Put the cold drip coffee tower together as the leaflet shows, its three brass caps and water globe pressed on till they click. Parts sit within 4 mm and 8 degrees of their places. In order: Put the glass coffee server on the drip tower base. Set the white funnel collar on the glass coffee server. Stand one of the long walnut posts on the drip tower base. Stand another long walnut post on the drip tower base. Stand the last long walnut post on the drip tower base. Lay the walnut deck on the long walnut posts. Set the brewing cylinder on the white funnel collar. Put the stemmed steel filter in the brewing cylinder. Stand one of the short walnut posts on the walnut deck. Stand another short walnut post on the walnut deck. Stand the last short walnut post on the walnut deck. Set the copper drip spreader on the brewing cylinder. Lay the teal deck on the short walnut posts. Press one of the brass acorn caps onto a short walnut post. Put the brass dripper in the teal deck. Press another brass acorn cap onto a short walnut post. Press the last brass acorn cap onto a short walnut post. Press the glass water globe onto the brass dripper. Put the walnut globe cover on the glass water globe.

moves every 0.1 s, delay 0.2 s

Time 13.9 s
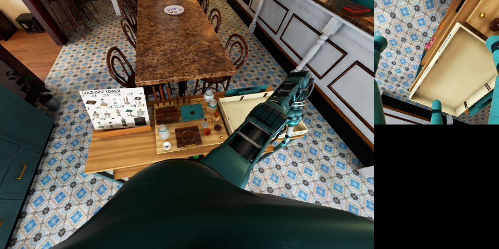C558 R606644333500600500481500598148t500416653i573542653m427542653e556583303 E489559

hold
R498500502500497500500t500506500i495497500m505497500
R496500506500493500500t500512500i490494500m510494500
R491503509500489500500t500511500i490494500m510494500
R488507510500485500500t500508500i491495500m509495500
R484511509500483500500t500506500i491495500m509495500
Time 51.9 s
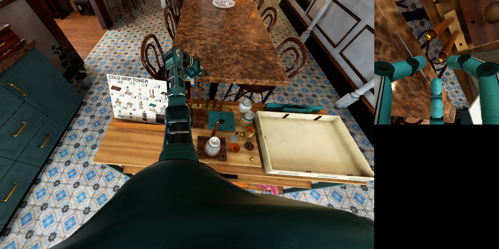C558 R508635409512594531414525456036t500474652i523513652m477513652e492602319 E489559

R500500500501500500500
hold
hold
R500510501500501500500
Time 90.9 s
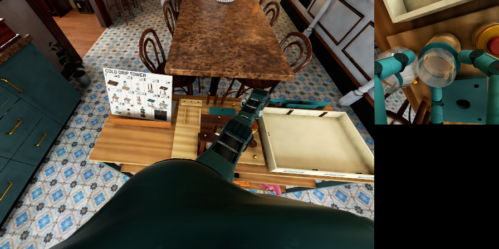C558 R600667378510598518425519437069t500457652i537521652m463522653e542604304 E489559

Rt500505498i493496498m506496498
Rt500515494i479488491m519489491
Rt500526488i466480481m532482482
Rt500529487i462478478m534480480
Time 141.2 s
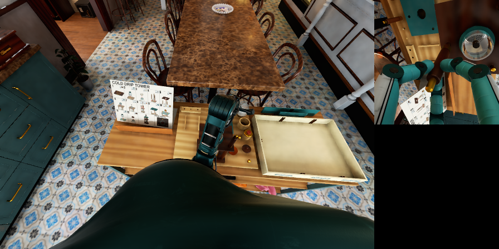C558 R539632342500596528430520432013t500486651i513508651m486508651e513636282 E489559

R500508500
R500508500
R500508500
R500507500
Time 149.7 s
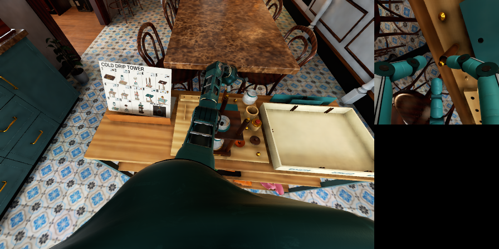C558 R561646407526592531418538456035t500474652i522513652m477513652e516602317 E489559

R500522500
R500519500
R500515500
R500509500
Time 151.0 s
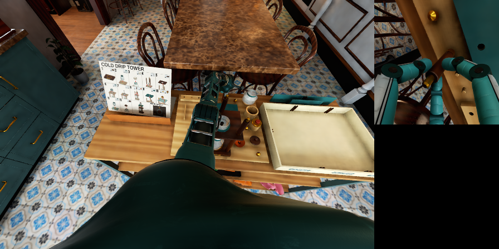C558 R561659407526592531418538456018t500484653i515509653m485509653e516600318 E489559

R500500500499500500500t500525483i468481473m532481473
R500499500498500501500t500526483m533481472
Ri467481472
Rt500525484
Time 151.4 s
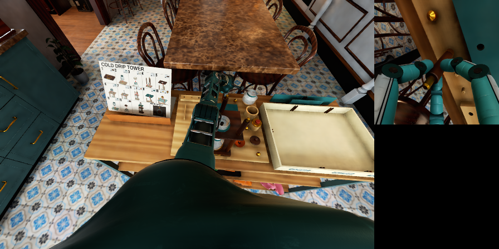C558 R561659407526592530418537456014t500485651i513508652m486508651e516600319 E489559

hold
hold
R500498500
R500494500e500497499
R500489500e500489500
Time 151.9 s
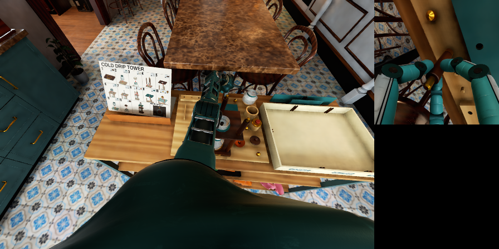C558 R561659407525592529418536456014t500486651i513508651m486508651e516598320 E489559

R501483500e501482500
R500478500e500482499
R500474500e500483498
R499475500e500484498
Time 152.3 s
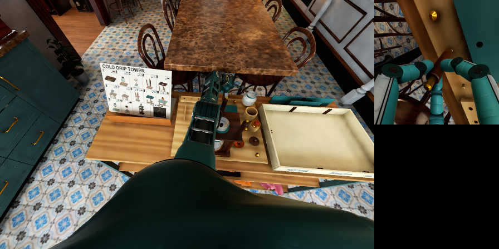C558 R561659407525592529418536456014t500486651i513508651m486508651e516598320 E489559

R500479499e500483499
R500481499e500481499
R500479500e500480499
R500479500e500480500
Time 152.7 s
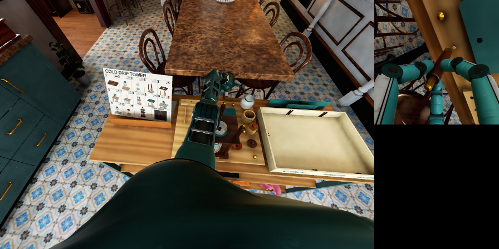C558 R561657407525592529418536456014t500486651i513508651m486508651e516599319 E489559

R500481500e500480500
R500481500e500480500
R500481500e500480500
R500479500e500481499
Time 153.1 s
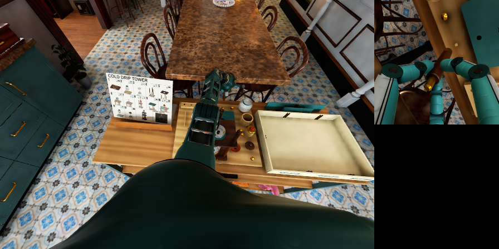C558 R561657407525592529418536456014t500486651i513508651m486508651e516599319 E489559

R500480500e500481499
R499481500e500481499
R499482500e500480500
R500481500e500480500
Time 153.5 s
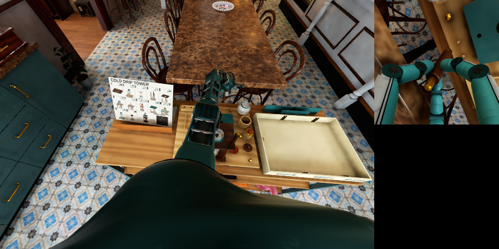C558 R561657407525592529418536456014t500486651i513508651m486508651e516599319 E489559

R500480500e501481499
R500481499e500481499
R500480499e500480499
R500479500e500479500
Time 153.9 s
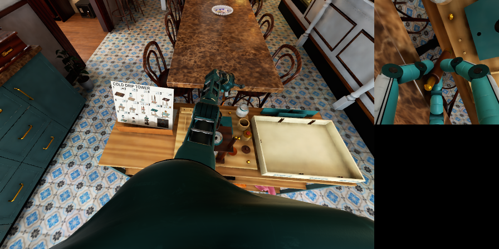C558 R561657407525592529418536456014t500486651i513508651m486508651e516599319 E489559

R500480500e501479500
R500484500i467482472m534481471e501477501
R500490500e501480502
Re501489501
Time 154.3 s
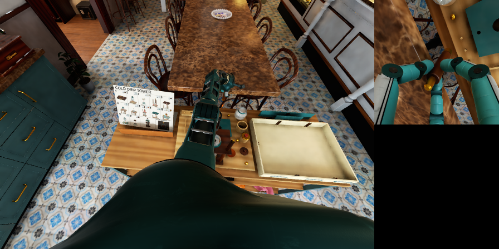C558 R561657407525592529418536456014t500486651i513508651m486508651e516599319 E489559

Rt500524485i467482473
hold
hold
R499498499
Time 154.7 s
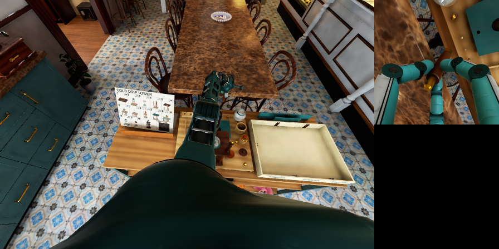C558 R561659407525592529418536456014t500486651i513508651m486508651e516598320 E489559

R494494494
R489491488i467482473
R483490480i467482473
R478490472i467482473
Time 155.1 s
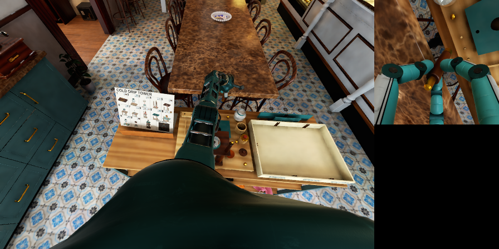C558 R559657405525592529418536456014t500486651i513508651m486508651e515601318 E489559

R474491464499500501500i467482473
R471491459499501501500i467482473
R470491455499502501500i467482473
R471492453499503501500i467482473
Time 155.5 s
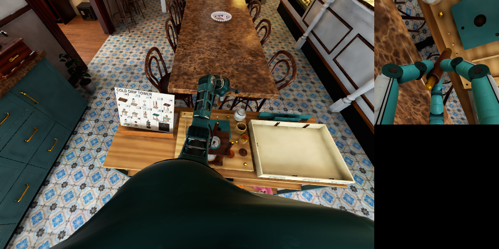C558 R550653393524593529418535456014t500486651i513508651m486508651e510618307 E489559

R473492451499504501500i467482473
R474493451499504501500i466482473
R475493450498504501500i466482473
R477492450498504501500i466482473
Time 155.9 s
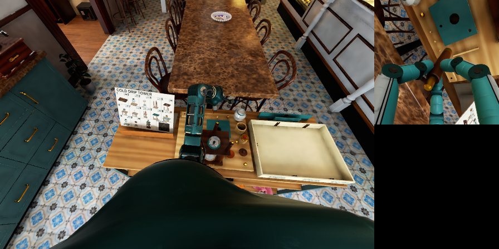C558 R538650373524593528416535459013t500486651i513508651m486508651e504631293 E489559

R478492449498504501500i466483473
R479492448499504501500i466483473
R481493448499505501500i466483473
R483493448498505501500i466483473
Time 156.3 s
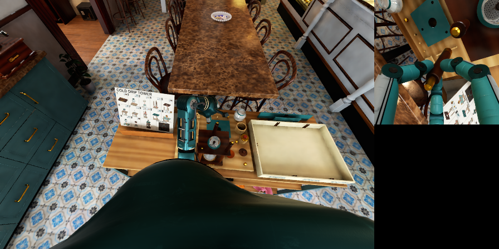C558 R529647352525594526413533463013t500486651i513508651m486508651e499638280 E489559

R485494448498505500500i466483473
R488495451499505500500i466483472
R490498457499504501500i466483472m534481470
R493502467499503501500i466483473
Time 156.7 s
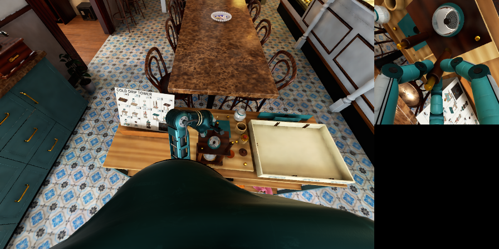C558 R522644331526594523411532468013t500486651i513508651m486508651e496643267 E489559

R496504478499503500500i466483473
R499503489i466483472
Ri466483472
R500501501499500500500i466483472
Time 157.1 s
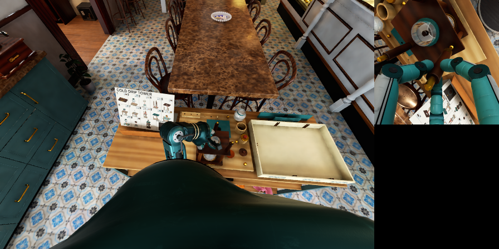C558 R519645318526594522410532472013t500486651i513508651m486508651e496645257 E489559

Ri466483472
R501501500i466483472
R502504499500500502500i466483472
R502508499500500503500i466483472m534481470
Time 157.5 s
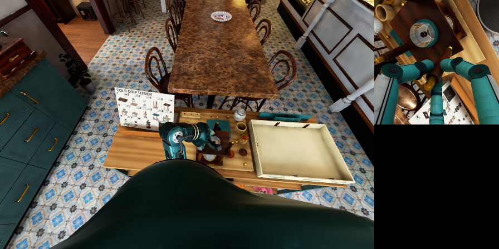C558 R519645318526594521409531471013t500486651i513508651m486508651e496645256 E489559

R502510500500500503500i466483472m534481470
R502510500i466483472m534481470
R501509500500500501500i466483472m534481470
R500508500i466483473m534481470
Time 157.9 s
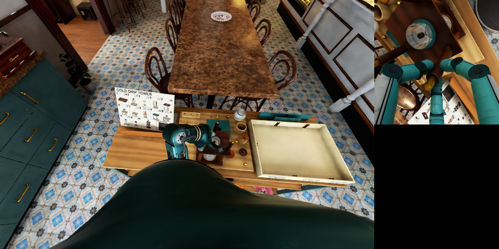C558 R520649318523595521408528471013t500486651i513508651m486508651e496645255 E489559

R500508500i466483473m534481470
R500508500i466483472m534481470
R500507500i466483472m534481470
R500506500i466483473m534481470
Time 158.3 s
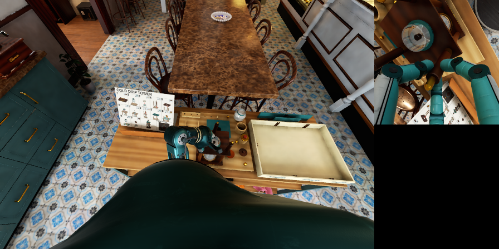C558 R520652318522595521408528471013t500486651i513508651m486508651e497646252 E489559

R500504500i466483473m534481470
Ri466483473m534481470
Ri466483472m534481470
Ri466483473m534481470
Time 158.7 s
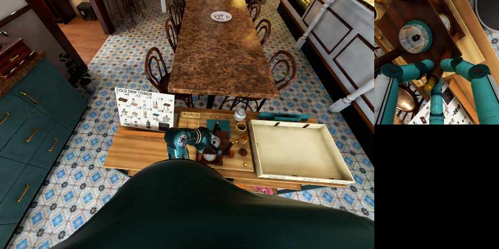C558 R520654318522595521408528471013t500486651i513508651m486508651e497646250 E489559

Rt500516491i476488484m525486482
Rt500504498i494497497m507496497
Rt500499500i501500500m499500500
Rt500499500
Rt500499500i501501500m499501500
Rt500498500i502501500m499501500
Rt500493500i507504500m494503500
Rt500491501i508504500m494504500
Rt500494501i505503500
Rt500497501
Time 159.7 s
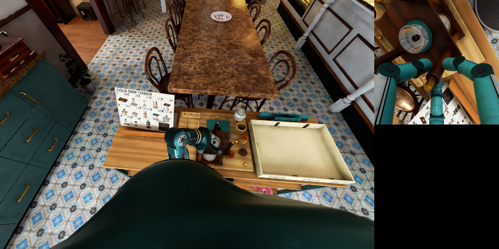C558 R520655318522595521408528471023t500481651i517510652m482510652e497646249 E489559

hold
hold
R500489500
R500478500
R500470500
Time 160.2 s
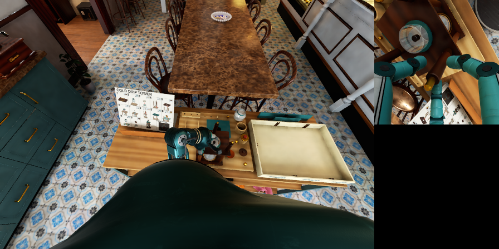C558 R520654318522595521408528471035t500474653i522513652m477513652e497646250 E489559

R498470501500499500500t500497500i503502501m497501501
R490477507500495500500t500491500i508504501m493504501
R479487514499491500500t500486500i512507500m488507500
R471501516499486500500t500485500i513508500m487508500
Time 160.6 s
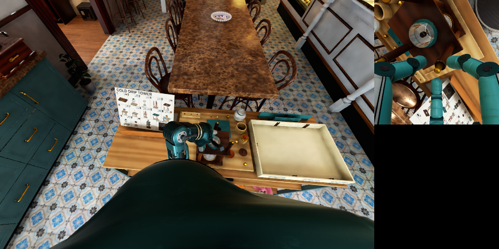C558 R520644318522595522408528471037t500473653i523513652m477513652e496645259 E489559

R467513513498483501500
R469522505498482501500
R474526497497482501500
R480528490497484501500
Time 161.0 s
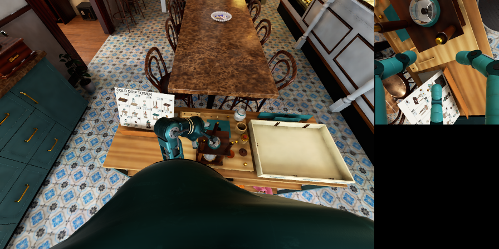C558 R509643323518596523415527455068t500457653i536521653m464521653e494644262 E489559

R486528486497486502500
R492525487498489502500
R497520490498493501500
R499511495
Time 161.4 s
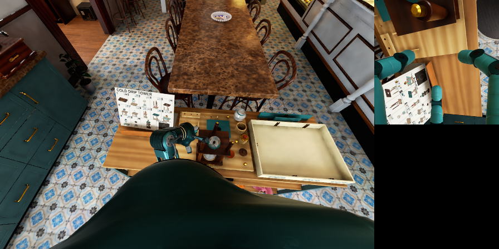C558 R500654321512597522428524435072t500455653i538522653m462522653e496646249 E489559

R500504498500499500500
hold
hold
hold
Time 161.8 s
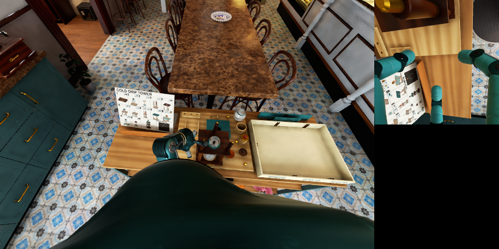C558 R499660318510597522432522430072t500455653i538522653m462522653e499646242 E489559

hold
B499500502
B496500508
B491500517
B486500527
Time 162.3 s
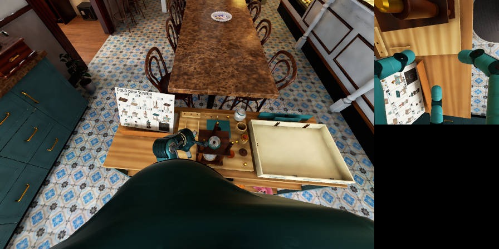C558 R499660318510597522432522430072t500455653i538522653m462522653e499646242 E489559

R499499498 B482499535
B477499544
B473499551
B469499557
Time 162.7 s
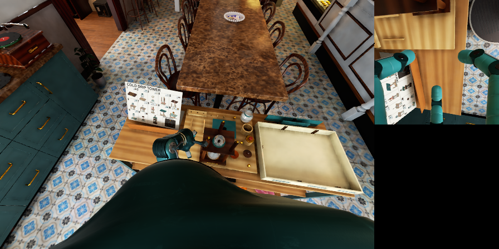C558 R499660318510597522432522430072t500455653i538522653m462522653e499646243 E489559

B466498565
B464498571
R500500499 B461497577
B459497580
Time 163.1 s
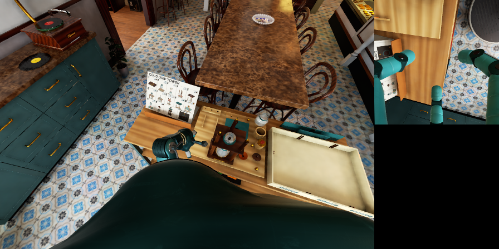C558 R499660318510597522432522430072t500455653i538522653m462522653e499646244 E489559

B458497583
B457497584
B457496586
B457496586
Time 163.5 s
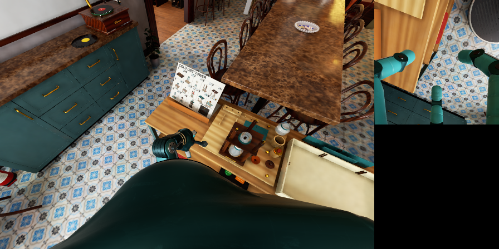C558 R499660318510597522432522430072t500455653i538522653m462522653e499646244 E489559

B458496583
B459497578
B461497575
B463497572
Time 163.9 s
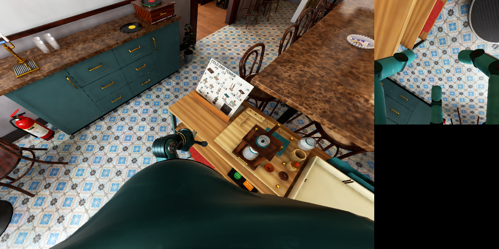C558 R499660318510597522432522430072t500455653i538522653m462522653e499646244 E489559

B466497567
B469498560
B473498552
B477498544
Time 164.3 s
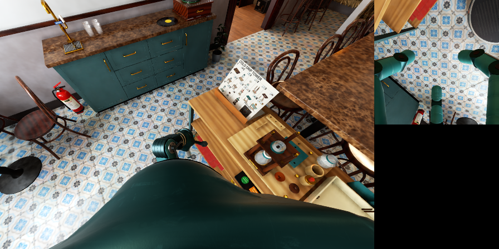C558 R499660318510597522432522430072t500455653i538522653m462522653e499646244 E489559

B481499536
R501500501 B486499527
B491499519
B496499511
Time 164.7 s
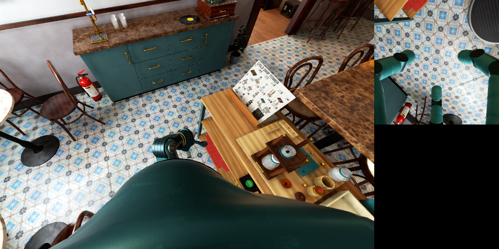C558 R499660318510597522432522430072t500455653i538522653m462522653e499646243 E489559

B496499501
B491499489
B482500474
R502499498 B474500458
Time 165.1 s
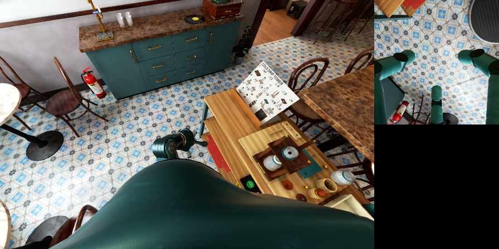C558 R499660317510597522432522430072t500455653i538522653m462522653e499646242 E489559

B466501445
B459502432
R501499498 B453503423
B449504417
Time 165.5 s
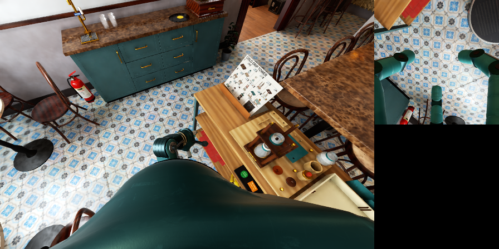C558 R499660318510597521432522430072t500455653i538522653m462522653e498646244 E489559

B446505414
B445505413
B444505415
B446505418
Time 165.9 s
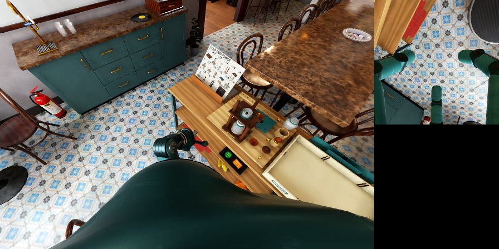C558 R499660318509597522432522430072t500455653i538522653m462522653e497646244 E489559

B450505423
B455504431
B461504442
B467503454
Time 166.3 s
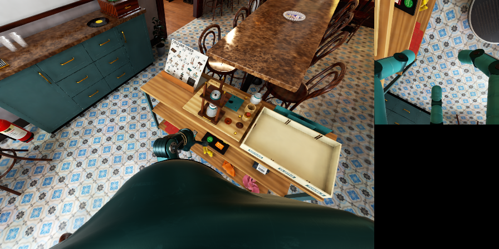C558 R499659318509597522432522430072t500455653i538522653m462522653e497646245 E489559

B475502467
R498501501 B485502481
B494502491
R498501503 B503502493
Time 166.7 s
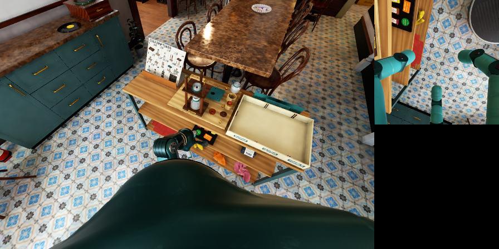C558 R499659318509597522432522430072t500455653i538522653m462522653e498646244 E489559

B511501486
B519501473
R501501502 B526501460
B533500448
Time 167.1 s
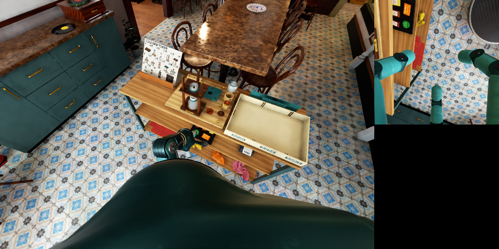C558 R499659318510597522432523430072t500455653i538522653m462522653e499646242 E489559

B539499436
B545498427
B550497421
B554496416
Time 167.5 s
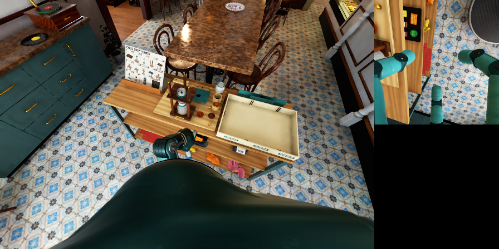C558 R499660318510597522432523430072t500455653i538522653m462522653e499646240 E489559

B557495412
R502500501 B558495411
B559495411
B558495413
